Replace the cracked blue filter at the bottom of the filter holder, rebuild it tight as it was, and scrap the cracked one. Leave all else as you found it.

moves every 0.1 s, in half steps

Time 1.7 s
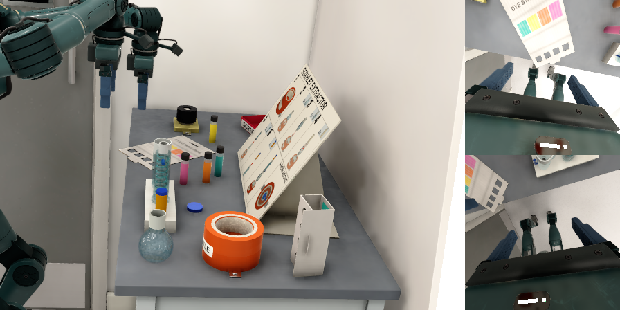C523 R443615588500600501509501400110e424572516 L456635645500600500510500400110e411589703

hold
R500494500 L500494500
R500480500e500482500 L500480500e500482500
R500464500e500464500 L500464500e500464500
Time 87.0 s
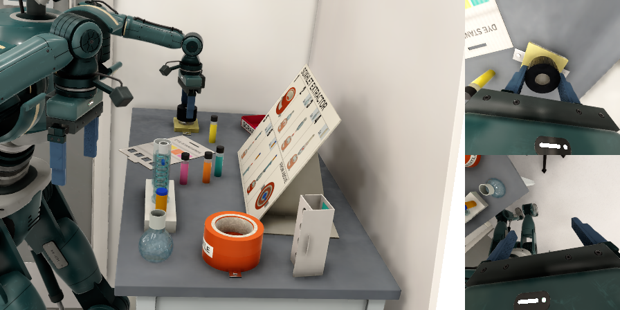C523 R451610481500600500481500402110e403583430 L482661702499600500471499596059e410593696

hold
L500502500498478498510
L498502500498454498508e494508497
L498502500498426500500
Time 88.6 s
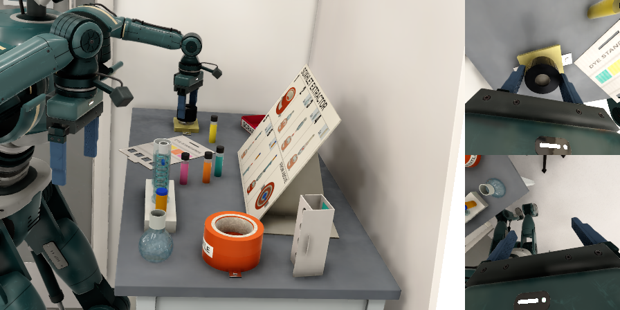C523 R451610481500600500481500402110e403584430 L482661702500600500474500404067e409595696

L500500500500392500500
L500500500500392500500e498508498
Re498496500 L500500500500392502500
L500500500500392502500
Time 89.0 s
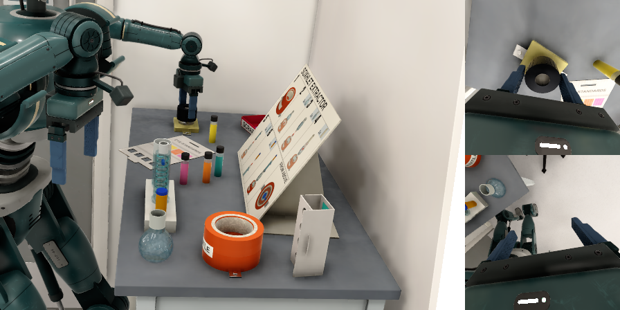C523 R451610481500600500481500402110e403583430 L482661702500600500552500415067e409597695

L498500500500392502500
L500498500500390500500
L500500500500390500500
L500500500500390500500e496502499
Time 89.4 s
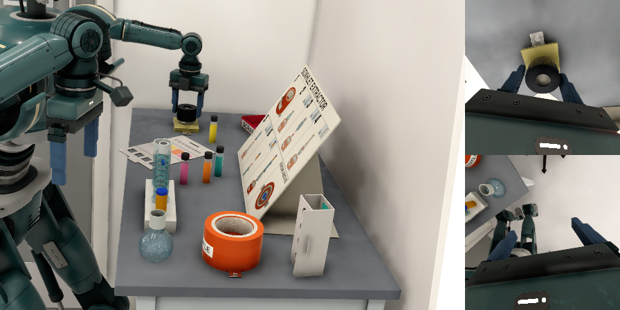C523 R451610481500600500481500402110e403583430 L482661702500600500598500481067e409597695

L500500500500392500500
L500500500500390500500e498508500
L500500500500392500500
L500500500498392500500e502510498
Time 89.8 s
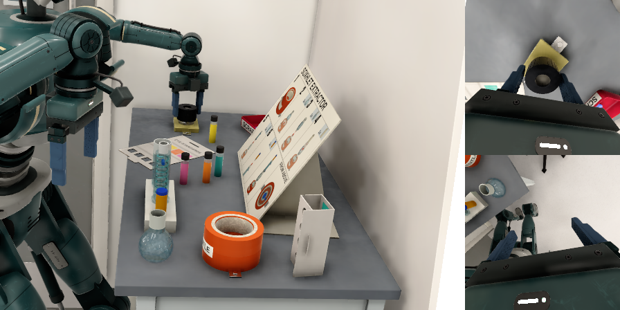C523 R451610481500600500481500402110e403584430 L482661702500600500581500559067e408598695

L500500500498396502500
L500502500500416502500
L500502500500444500488
L500498500500490498500
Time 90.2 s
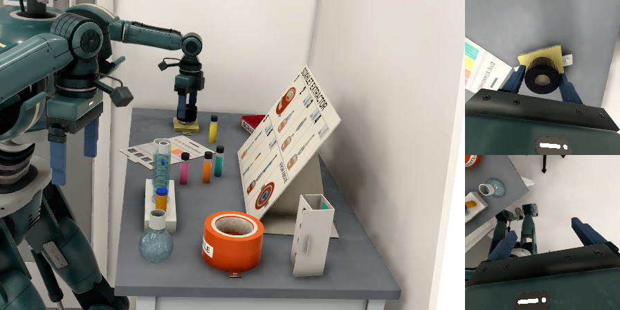C523 R451610481500600500481500402110e403583430 L482661702500600500531500595060e409598695

L500500500500534500500e500504500
L500500500502572500493
L500500500500598500500
L500500500500608500500e502498500
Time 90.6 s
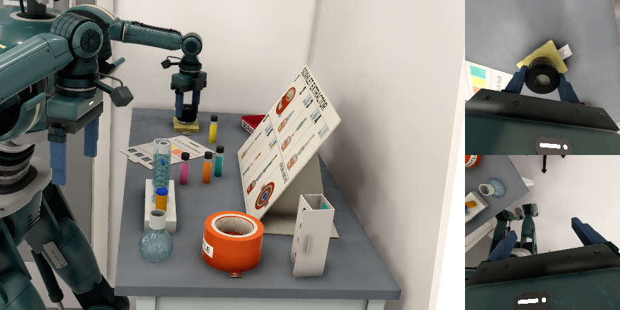C523 R451610481500600500481500402110e403583430 L482661702500600500571500570059e409597695

L500500500500608498500
L500500500500610498500
L500500500500610498500e498498500
L500500500500608498500
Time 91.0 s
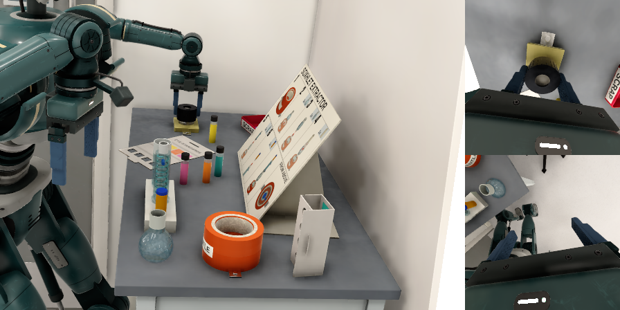C523 R451610481500600500481500402110e403583430 L482662702499600500600500496058e409597695

L500500500500610498500
L500500500500610498500e496500499
L500500500500610498500
L500500500498610498500
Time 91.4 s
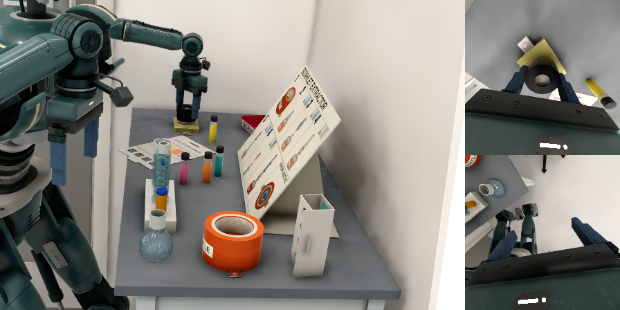C523 R451610481500600500481500402110e403583430 L482662702499600500565501424058e409596696

L498500500498610498500e494496499
L498500500498610498500
L498500500498610498500e496498499
L498500500498610498500
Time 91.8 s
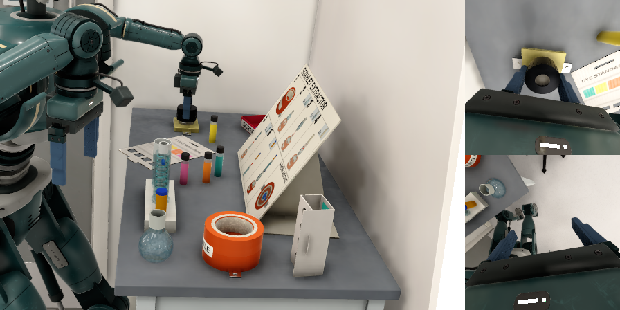C523 R451610481500600500481500402110e403583430 L482662702500600501488501401058e409595696

L498500500498608500500e496500499
L498500500500608500500
L498500500500610500500e498498500
L498500500500610500500
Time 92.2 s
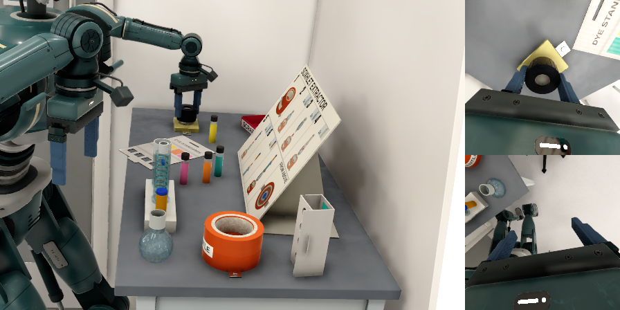C523 R451610481500600500481500402110e403583430 L482662702500600500419500441058e409595696

L500500500500608500500e500500500
L500500500500610500500
L500500500500608498500
L500500500500608498500e496498499
